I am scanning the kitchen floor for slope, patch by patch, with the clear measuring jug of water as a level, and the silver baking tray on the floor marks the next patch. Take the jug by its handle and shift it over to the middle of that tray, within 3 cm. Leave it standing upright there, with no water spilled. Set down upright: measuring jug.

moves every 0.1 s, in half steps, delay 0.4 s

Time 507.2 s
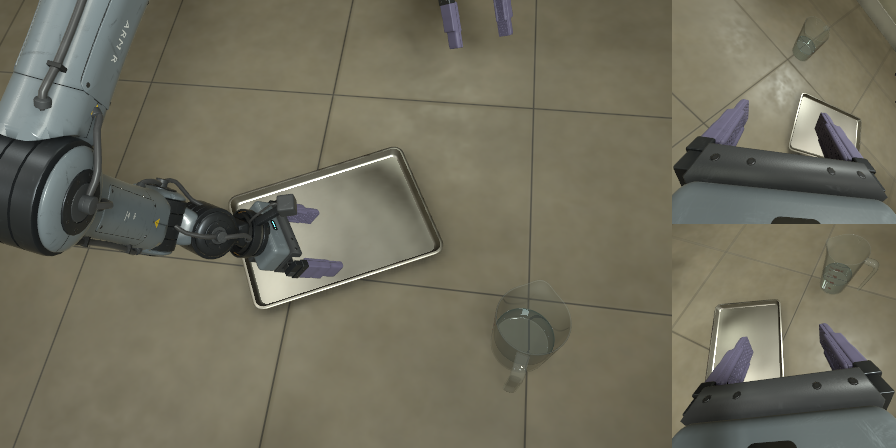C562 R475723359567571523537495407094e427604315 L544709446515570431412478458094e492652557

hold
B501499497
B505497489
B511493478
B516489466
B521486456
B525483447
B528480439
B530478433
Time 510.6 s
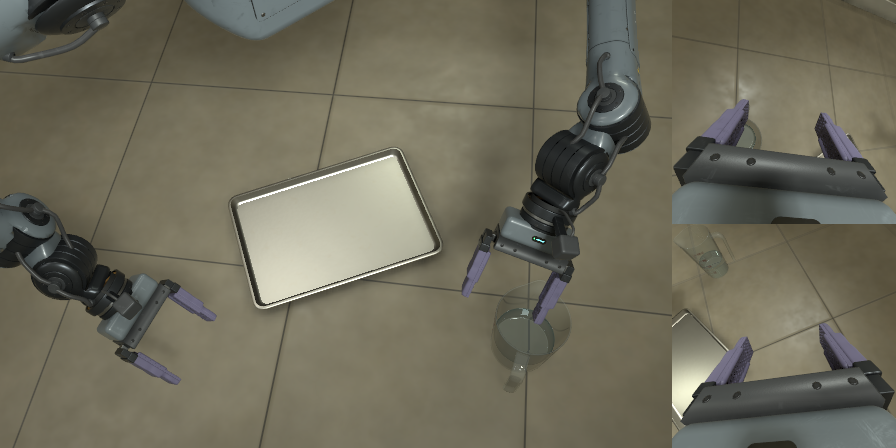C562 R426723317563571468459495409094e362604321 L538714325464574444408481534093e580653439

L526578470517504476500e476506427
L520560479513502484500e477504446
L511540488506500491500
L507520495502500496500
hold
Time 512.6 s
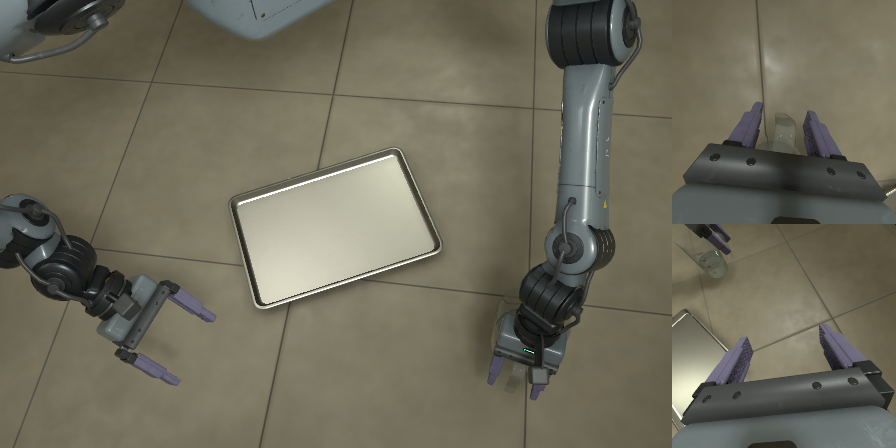C562 R426723317563571468459495409094e362604321 L547764310485592463407500538058e567656398

L500500500500500500460
hold
L500500500500500500460
L500500500500500500472
hold
hold
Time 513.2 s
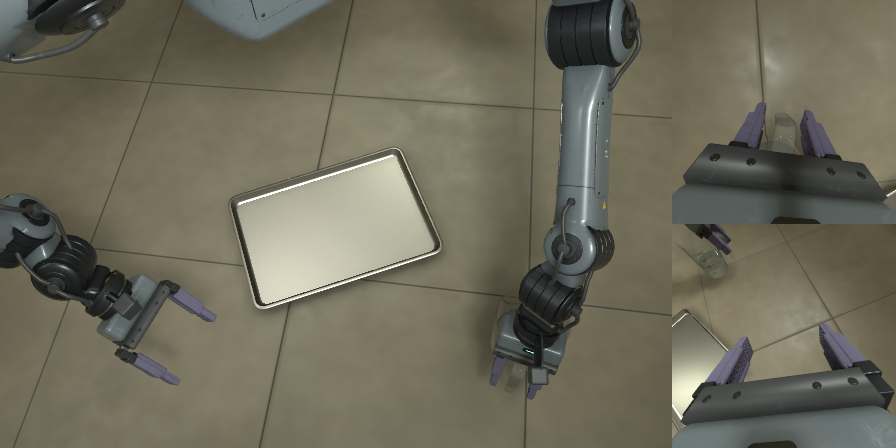C562 R426723317563571468459495409094e362604321 L547764310485592463407500538042e567656397

hold
hold
L500488500
L500476500
L502462499
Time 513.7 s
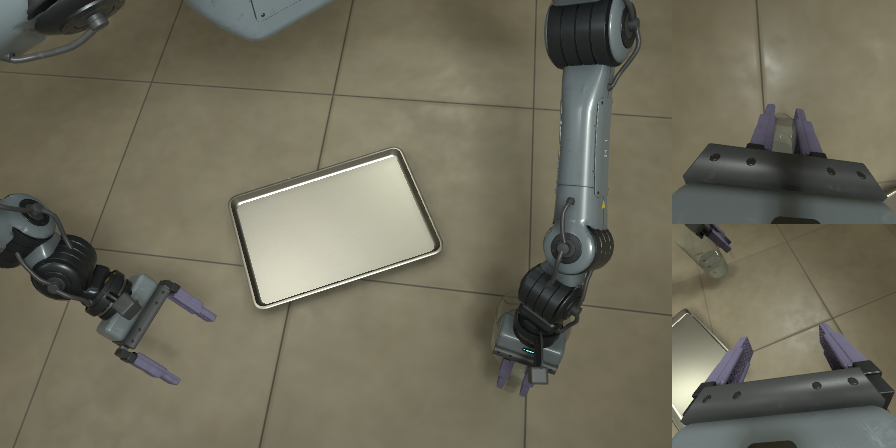C562 R426723317563571468459495409094e362604321 L547764310485592463407500538026e567656398

L504450499
L503454498
L502468499
L500484500
hold
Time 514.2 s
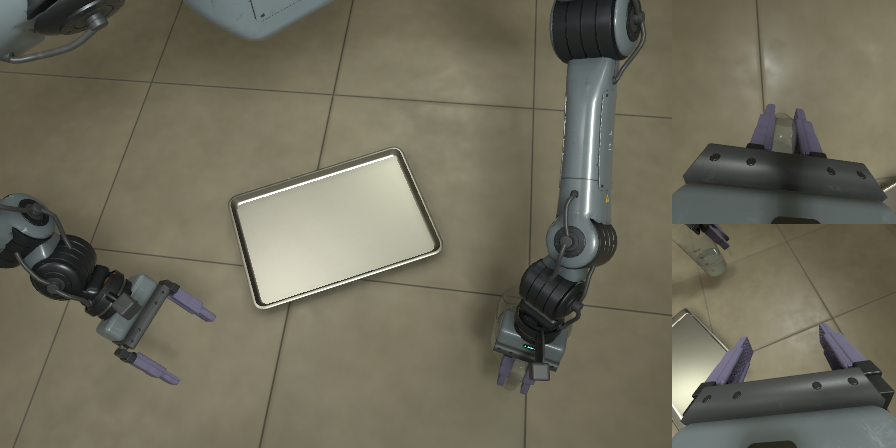C562 R426723317563571468459495409094e362604321 L547760310485591462407500538026e570656401

L500498500503500498500
hold
L502498499504500499500
hold
L502496499503500498500
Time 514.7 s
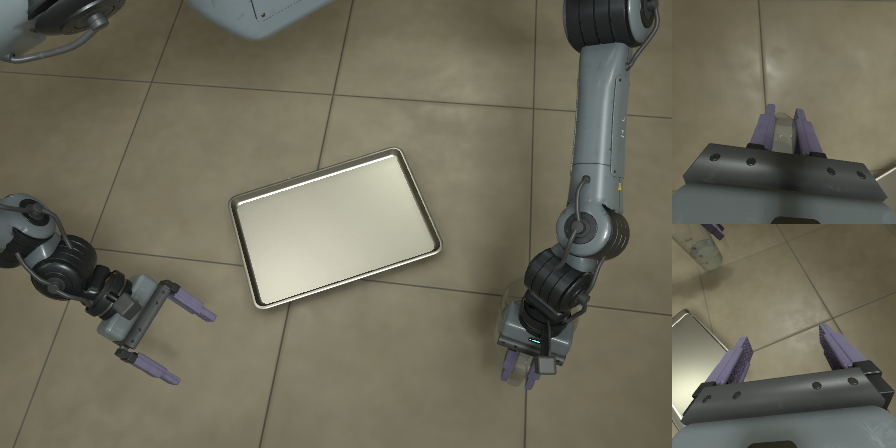C562 R426723317563571468459495409094e362604321 L547753310484591462407500538026e574655404

L500496500
hold
hold
hold
L503498501
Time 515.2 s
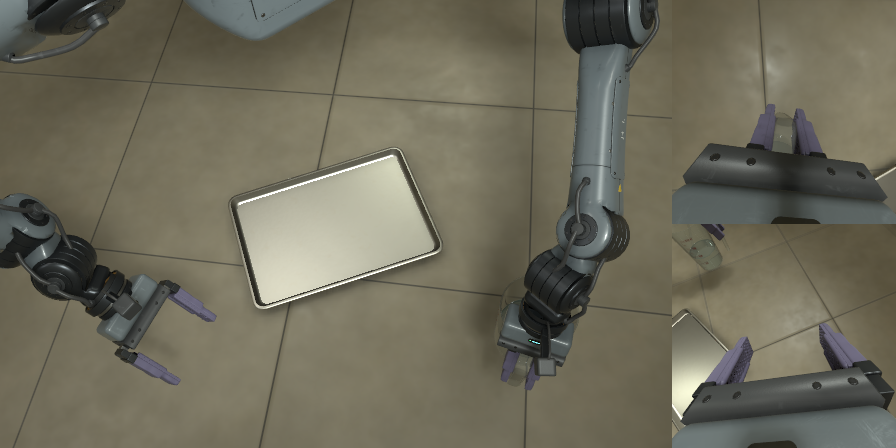C562 R426723317563571468459495409094e362604321 L547753310485592463407500538026e573655403

L503500501504500499500
hold
hold
L500496500
hold
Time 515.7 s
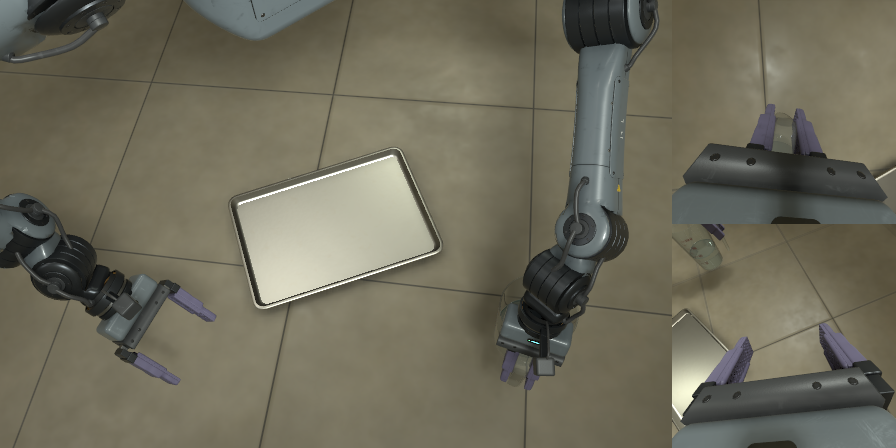C562 R426723317563571468459495409094e362604321 L547753310485592463407500538026e573655403

L495498506
L484498516
L466496528
L446496545e491514543
L431498558
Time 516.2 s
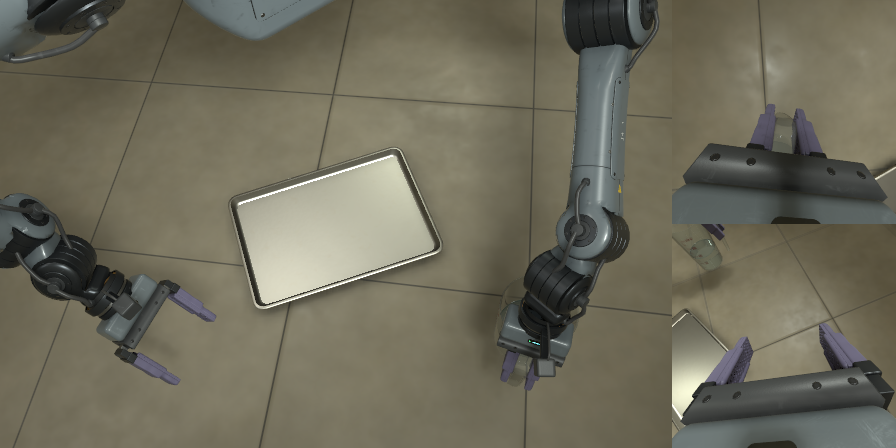C562 R426723317563571468459495409094e362604321 L547753310485592463407500538026e573655403

L421498565
L416498565
L415498566e480512548
L416496565
L415496566
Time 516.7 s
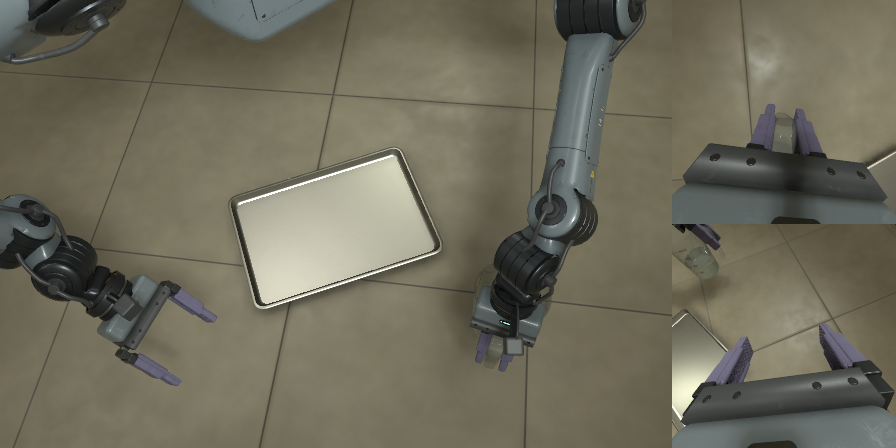C562 R426723317563571468459495409094e362604321 L536752319485592463407500538026e572658412

L415496566
L416498568e474508530
L416496568
L413496568e481506504
L415496566e481506494
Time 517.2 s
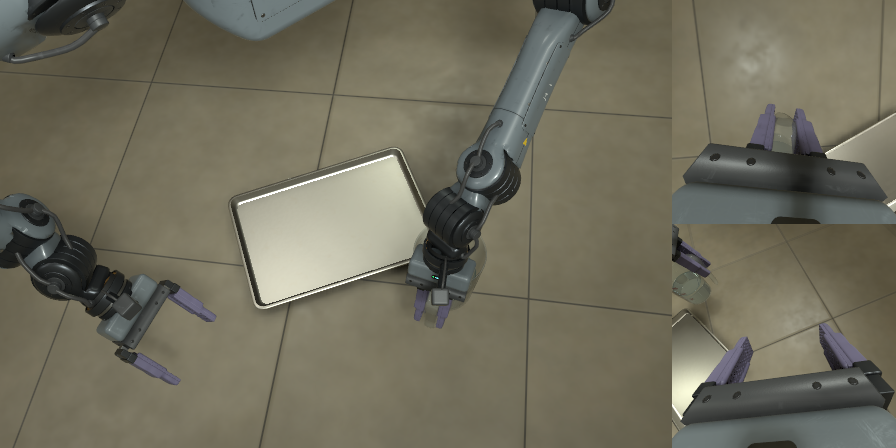C562 R426723317563571468459495409094e362604321 L513752338485592463407500538026e568661424

L416496565e476508487
L415496566e469508483
L415496566
L419506566
L426522561
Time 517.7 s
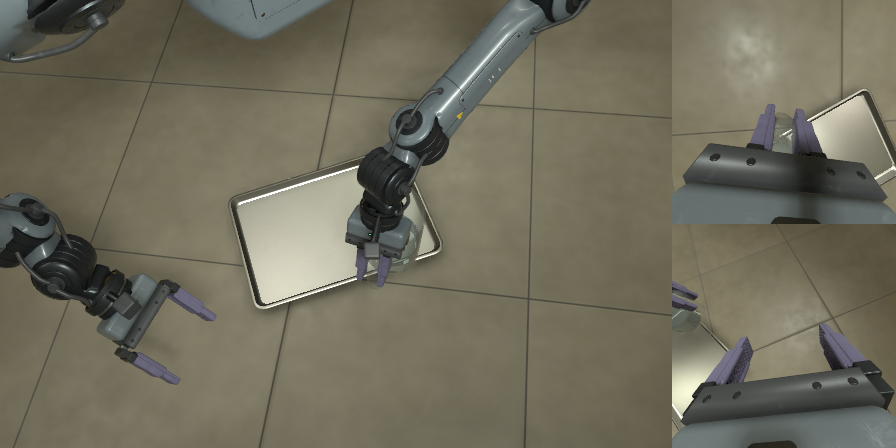C562 R426723317563571468459495409094e362604321 L490752356485592463407500538026e562662427

L444534546
L471540525
L491536508
L501526502
L503514501
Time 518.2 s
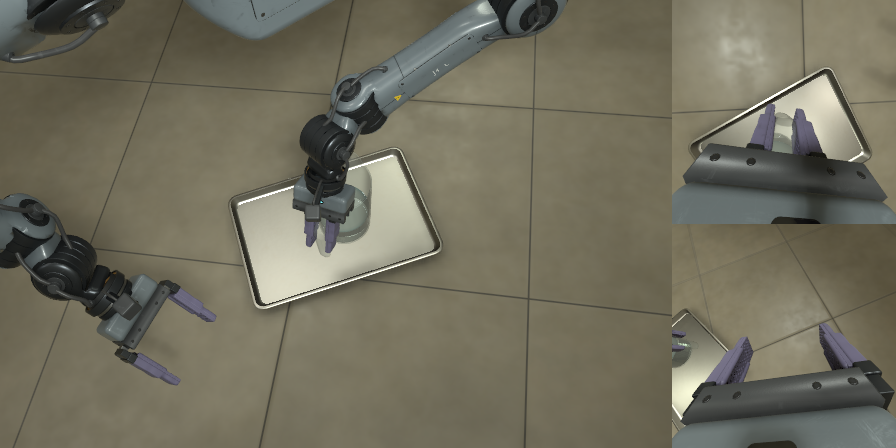C562 R426723317563571468459495409094e362604321 L467754374485592463407500537026e550665425

L501504504
hold
L499498503
L500498500503498498500
hold
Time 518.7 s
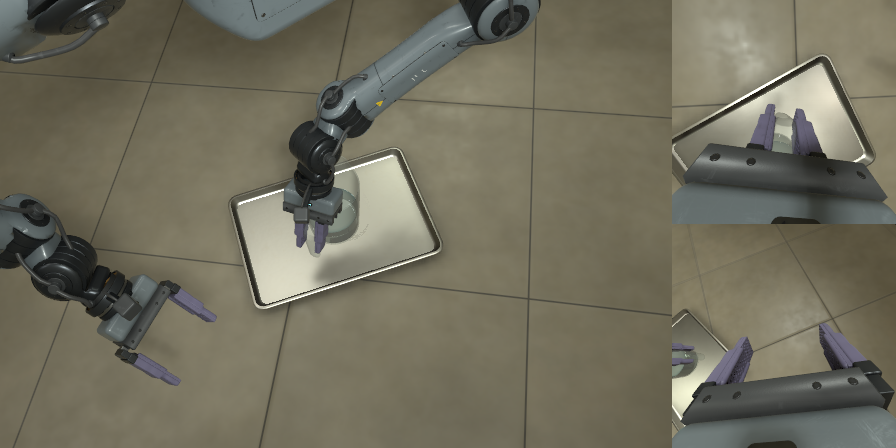C562 R426723316563571468459495409094e362604321 L463763377485592463407500537026e542666425

hold
L501500502500500500532
hold
L501502502
hold
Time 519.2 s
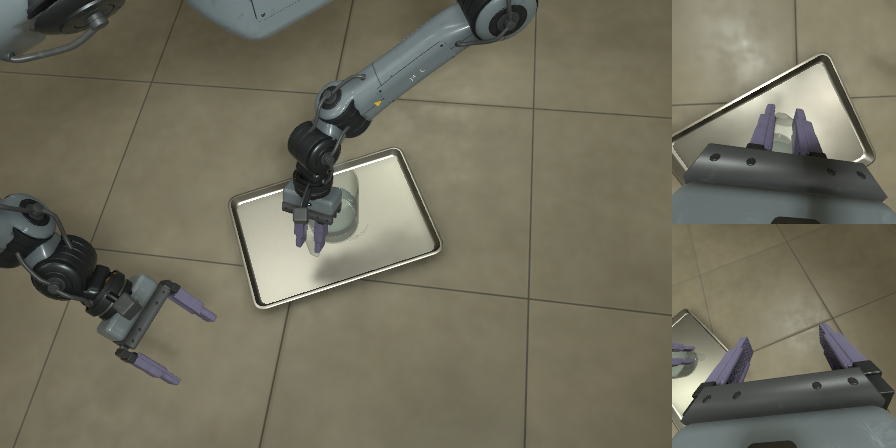C562 R426723317563571468459495409094e362604321 L463763377486592463407500537026e542666425

hold
hold
hold
hold
L499490498
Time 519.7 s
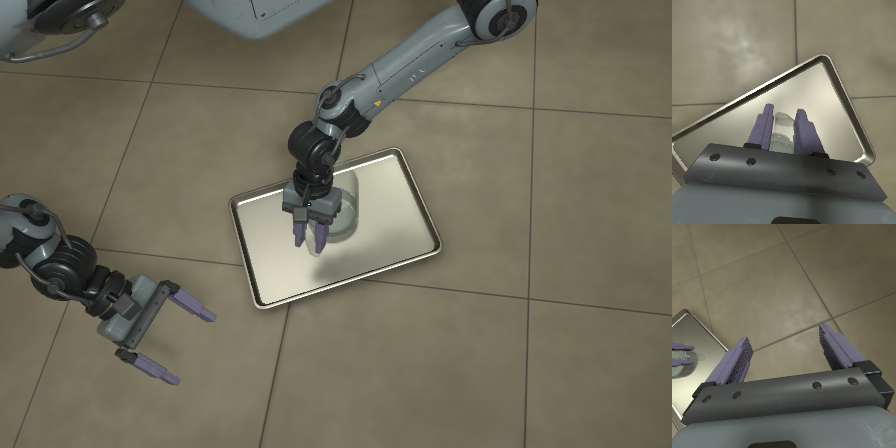C562 R426723317563571468459495409094e362604321 L463763377486592463407500537038e542666425

L499476496
L500456493
L496434488
L495422482e531498478
L491418477e527496469
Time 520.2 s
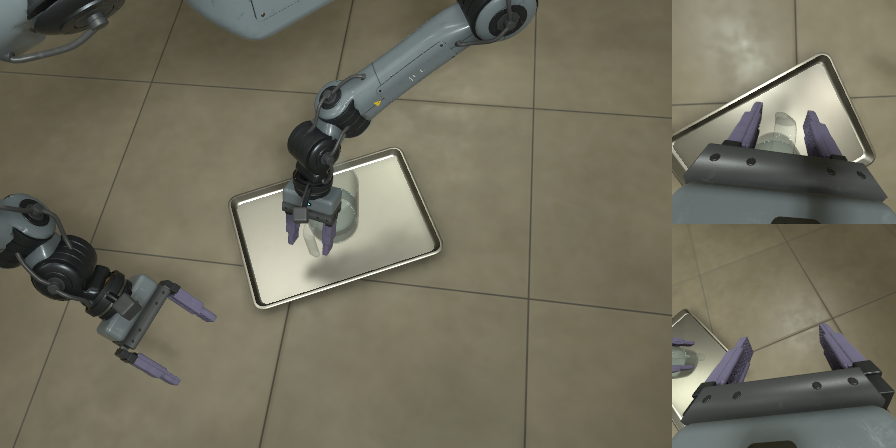C562 R426723317563571468459495409094e362604321 L463762377486592463407500537058e542666425

L491430477
L492448481
L495470489e508498477
hold
L500498500
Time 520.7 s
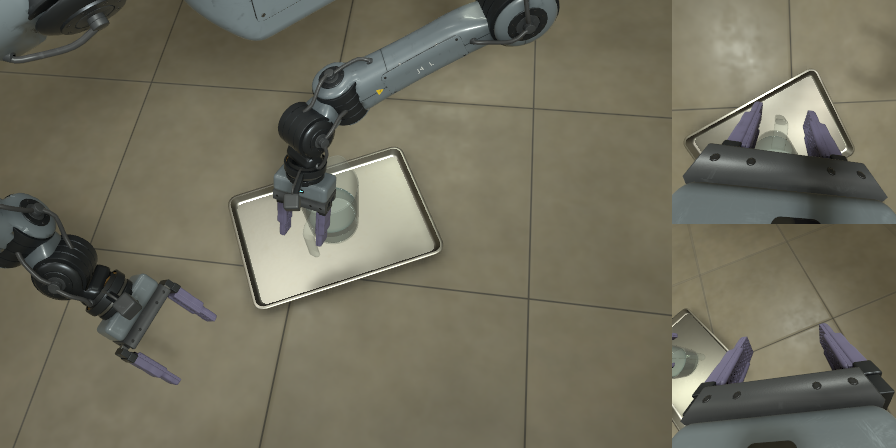C562 R426723317563571468459495409094e362604321 L462744374485592463407500537058e549665420

hold
hold
hold
hold
L499500498
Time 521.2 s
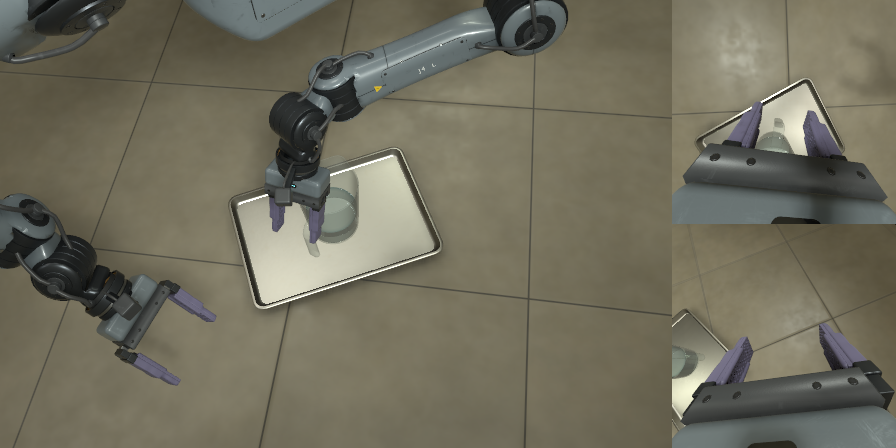C562 R426723317563571468459495409094e362604321 L461737371486592463407500537058e550665416

hold
hold
hold
hold
hold
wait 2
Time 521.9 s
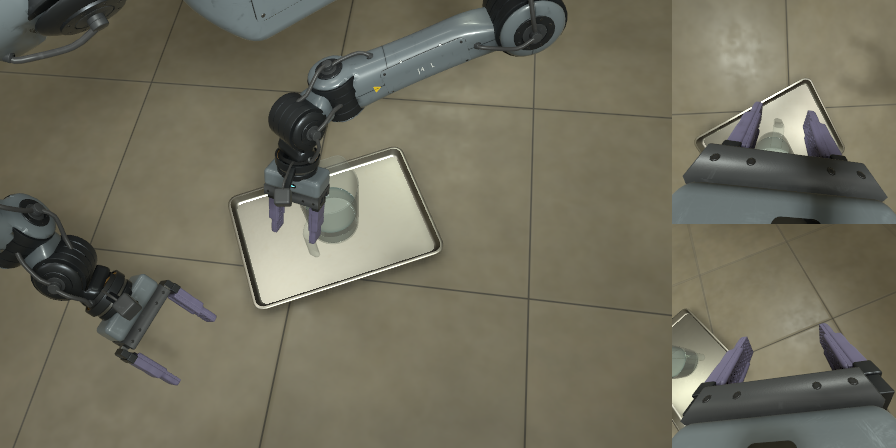C562 R426723317563571468459495409094e362604321 L461737371486592463407500537058e550665416

hold
hold
hold
hold
hold
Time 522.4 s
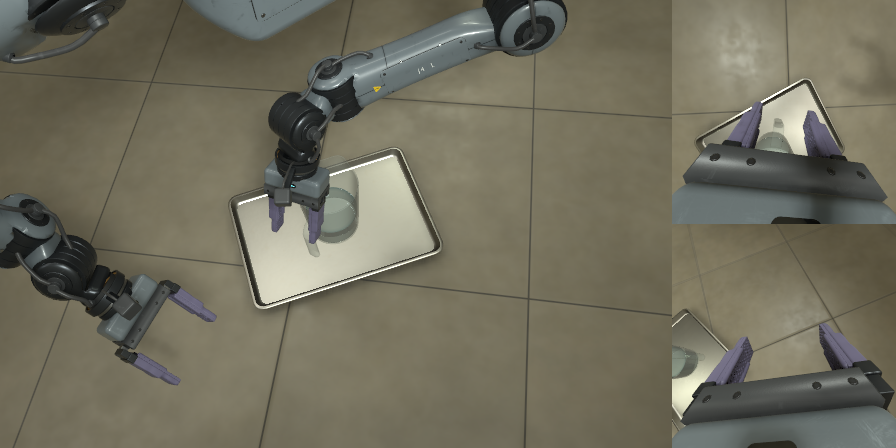C562 R426723317563571468459495409094e362604321 L461737371486592463407500537058e550665416

done
